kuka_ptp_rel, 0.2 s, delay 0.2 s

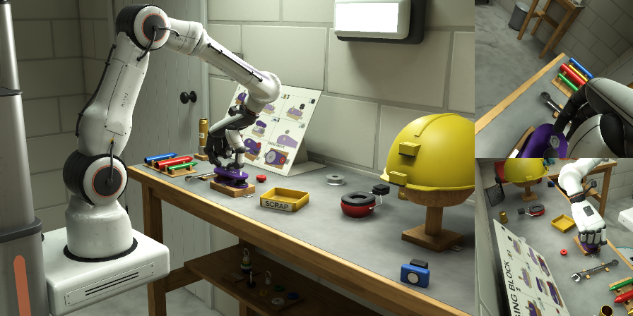R joints 3 17 103 14 84 -139, 540 106 58, -1 -1 -100, -10 100 -1, 13, tips 24 42 155, 25 91 156, 9 61 105, -14 58 91, -31 57 83. Torso joints 457. Base. Camera -511 -1127 533, 64 72 -26, 74 -67 -1

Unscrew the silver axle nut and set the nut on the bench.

PTP_REL {A1 -1.72, A2 -5.99, A3 6.98, A4 5.21, A5 -15.08, A6 19.73}
GRIP(13.0)
SET_ring({ring_x 0.0, ring_y -1.1, ring_z 0.8})
